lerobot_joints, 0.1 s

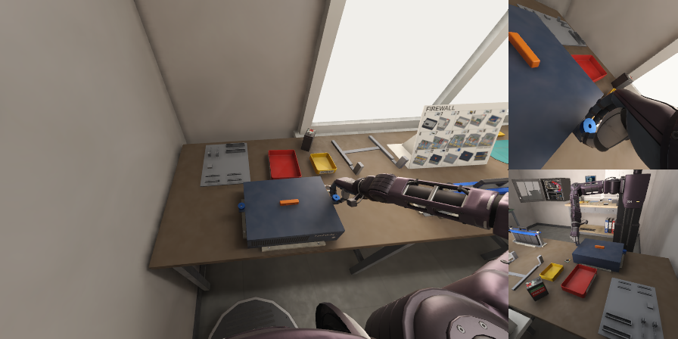R joints 84 86 -119 105 52 -23 39, 418 -394 106, 0 0 -100, 100 9 0, 18, tips 12 22 104, 20 52 105, 5 52 105, -8 36 47, -18 35 42. Torso joints 761. Base. Head -12 48. Camera 127 -20 661, 66 -14 -74, -21 -98 0
{"j1.pos": 83.8, "j2.pos": 86.3, "j3.pos": -118.8, "j4.pos": 105.3, "j5.pos": 51.9, "j6.pos": -23.0, "j7.pos": 38.9, "grip.pos": 22, "thumb_x.pos": 11.9, "thumb_y.pos": 21.6, "thumb_z.pos": 104.3, "index_x.pos": 19.9, "index_y.pos": 52.0, "index_z.pos": 105.4, "middle_x.pos": 5.0, "middle_y.pos": 52.0, "middle_z.pos": 104.8, "ring_x.pos": -8.2, "ring_y.pos": 35.9, "ring_z.pos": 46.8, "little_x.pos": -18.4, "little_y.pos": 35.2, "little_z.pos": 42.3, "t1.pos": 761.1, "forward.pos": 0.0, "left.pos": 0.0, "turn_left.pos": 0.0, "pan.pos": -12.1, "tilt.pos": 47.9}

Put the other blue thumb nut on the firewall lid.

{"j1.pos": 82.9, "j2.pos": 86.2, "j3.pos": -118.1, "j4.pos": 106.4, "j5.pos": 46.4, "j6.pos": -25.3, "j7.pos": 47.2, "grip.pos": 4, "thumb_x.pos": 14.2, "thumb_y.pos": 35.7, "thumb_z.pos": 100.4, "index_x.pos": 18.3, "index_y.pos": 42.1, "index_z.pos": 102.2, "middle_x.pos": 4.9, "middle_y.pos": 48.5, "middle_z.pos": 102.8, "ring_x.pos": -8.3, "ring_y.pos": 35.8, "ring_z.pos": 46.9, "little_x.pos": -17.9, "little_y.pos": 34.4, "little_z.pos": 42.9, "t1.pos": 761.0, "forward.pos": -0.1, "left.pos": 0.0, "turn_left.pos": 0.0, "pan.pos": -12.0, "tilt.pos": 48.0}
